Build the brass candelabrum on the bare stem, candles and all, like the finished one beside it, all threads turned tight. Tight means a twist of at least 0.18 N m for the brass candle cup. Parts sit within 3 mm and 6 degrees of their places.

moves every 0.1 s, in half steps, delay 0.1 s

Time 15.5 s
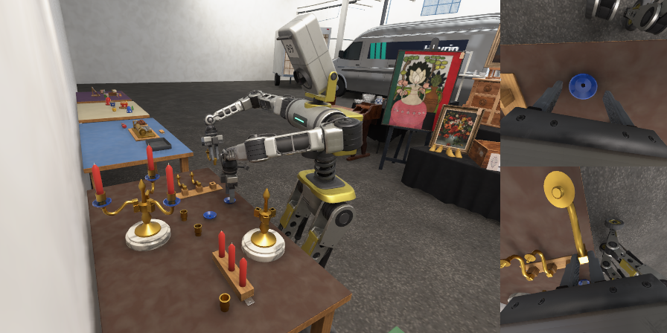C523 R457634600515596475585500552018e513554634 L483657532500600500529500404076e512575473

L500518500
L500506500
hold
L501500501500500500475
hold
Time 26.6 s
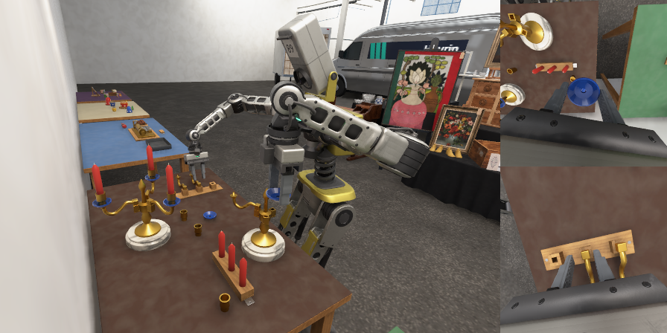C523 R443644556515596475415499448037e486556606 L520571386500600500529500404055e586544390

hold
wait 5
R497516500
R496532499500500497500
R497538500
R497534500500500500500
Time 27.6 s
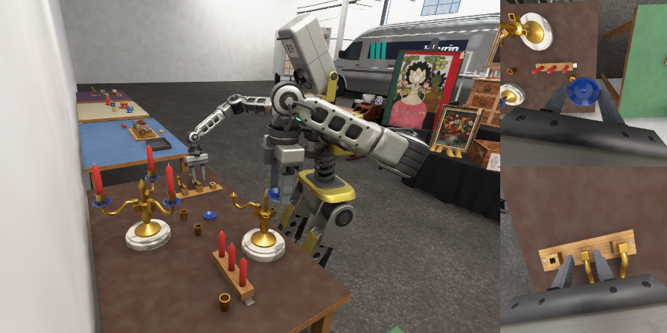C523 R442648555516596475415501448037e485559604 L520571386500600500529500404055e586544390

R500520500
hold
hold
R500500500500500500464
hold
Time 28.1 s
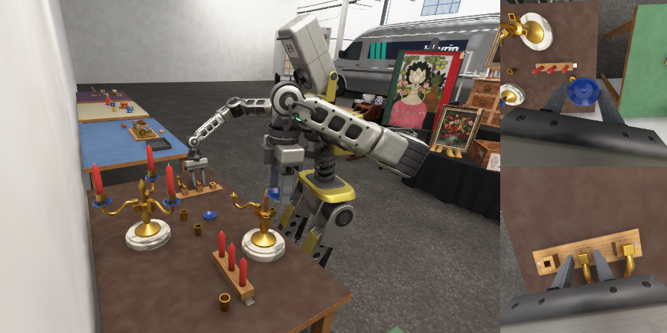C523 R442651555516596475415500448034e485561603 L520571385500600500529500404055e586544390

R500500500
hold
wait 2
R500492500503500503500
R500482500506500503500
R500474500
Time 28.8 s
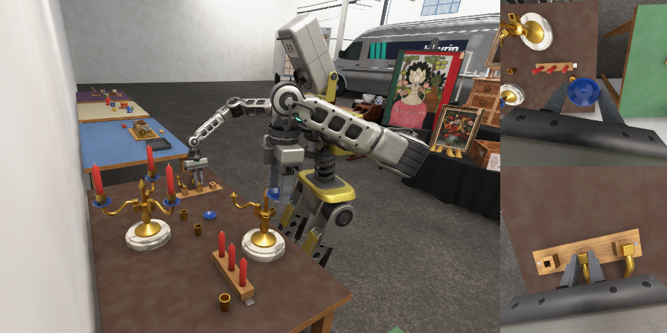C523 R442651555515596476415500448018e485559604 L520571386500600500529500404055e586544390

R500472500501500501500
R500468500501498501500
R501464499501494501500
R507450490500480500500
R515436479500464500500
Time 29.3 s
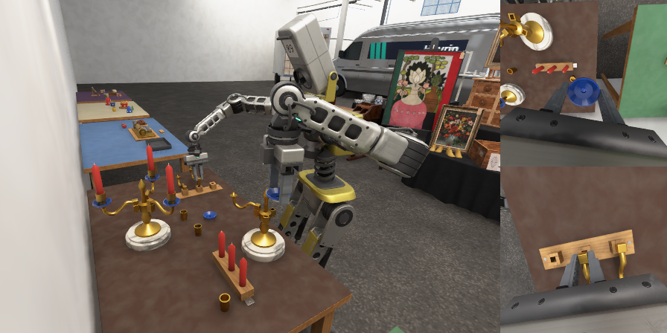C523 R443642555515596478417500444018e485554605 L520571386500600500529500404055e586544390

R529430459500442500500
R545430440500424500500e485462466
R551432430500414500500
R550436429500414500500
R546440433500424500500
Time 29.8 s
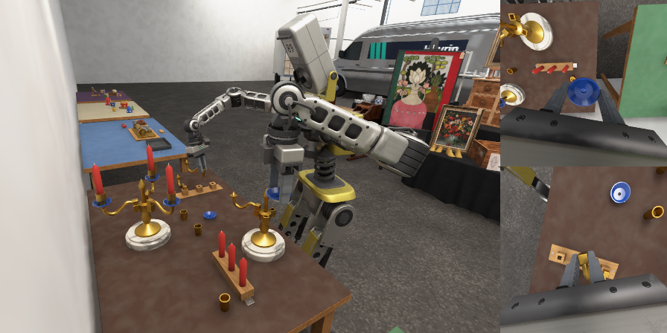C523 R453624541525596491466500406018e482545597 L520571385500600500529500404055e586544390

R543444439500436500500
R533458454499456499500
R519472469499476499500
R510486484
hold
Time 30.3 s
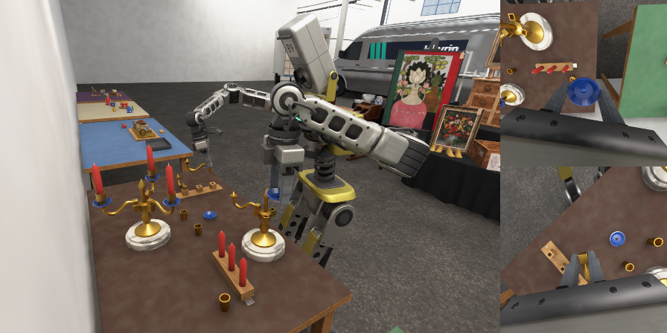C523 R461613528527596502510500400018e480541588 L520571386500600500529500404055e586544390

hold
hold
B500500504
B500500516
B500500532
R500498497 L504500499 B500500547
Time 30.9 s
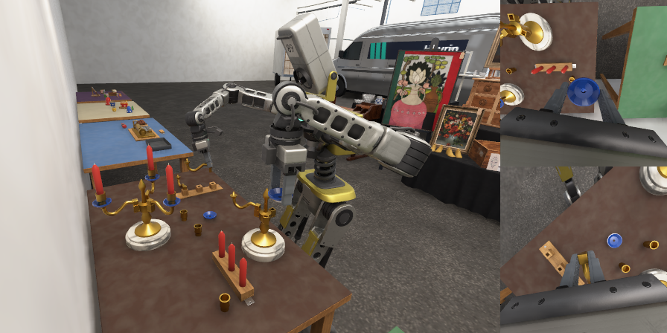C523 R461613525527596503512499401018e477541584 L524571384500600500532500405055e592544390

R500498497500498503500 B500500559
B500500566
R501498499 B500500569
B500500566
B500500559
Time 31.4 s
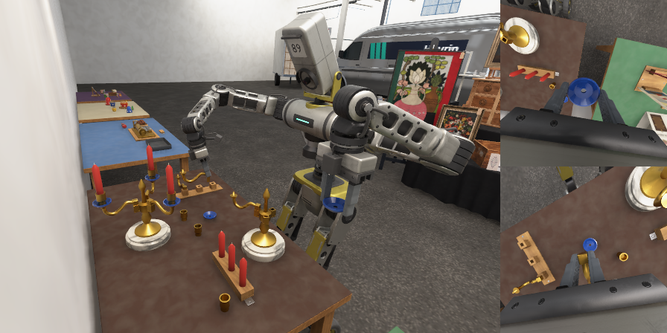C523 R464613497525596509536500407018e465541557 L558571375500600500553500415055e623544397

B500500547
R499500501 B500500533
B500500516
R497500503500502500500 L497500500
hold
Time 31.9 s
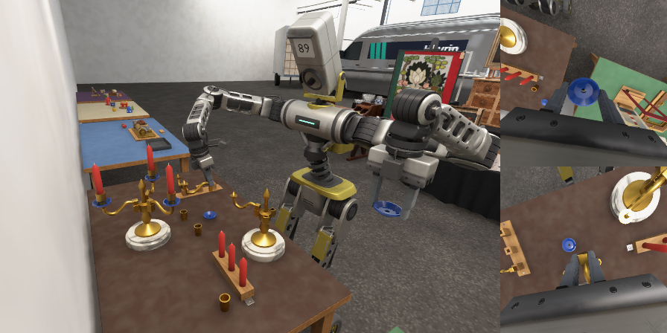C523 R468613482524596512547500412018e462541545 L577571373500600500563500423055e636544403

R499498501
L500500500
hold
hold
R504478496500496500500
R513458490500490500500
